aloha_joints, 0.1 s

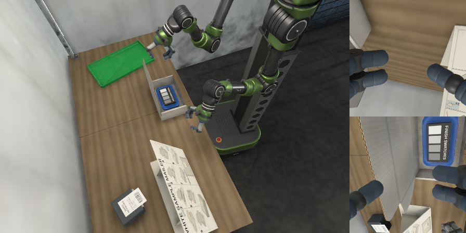R joints -32 23 125 -22 -92 -166, 553 1 347, 31 3 -95, -95 -10 -31, 50, tips 0 -34 131, 12 33 132, -12 33 132. L joints 11 -13 131 -25 -85 -92, 471 306 156, 54 -17 -83, 1 98 -19, 40, tips 0 29 130, 12 -28 131, -12 -28 130. Torso joints 709. Base. Camera 625 822 1114, -8 -51 -86, -97 23 -5
[0.193, -0.225, 2.287, -0.429, -1.476, -1.607, 0.31, 0.000, 0.029, 0.130, 0.012, -0.028, 0.131, -0.012, -0.028, 0.130, -0.554, 0.396, 2.182, -0.382, -1.612, -2.906, 0.40, 0.000, -0.034, 0.131, 0.012, 0.033, 0.132, -0.012, 0.033, 0.132, 0.709, 0.000, 0.000, 0.000]

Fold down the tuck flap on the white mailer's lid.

[0.014, -0.231, 2.240, -0.518, -1.500, -1.448, 0.32, 0.000, 0.029, 0.130, 0.012, -0.027, 0.131, -0.012, -0.027, 0.131, -0.507, 0.454, 1.996, -0.351, -1.486, -2.880, 0.40, 0.000, -0.034, 0.131, 0.012, 0.033, 0.132, -0.012, 0.033, 0.132, 0.709, 0.000, 0.000, 0.000]
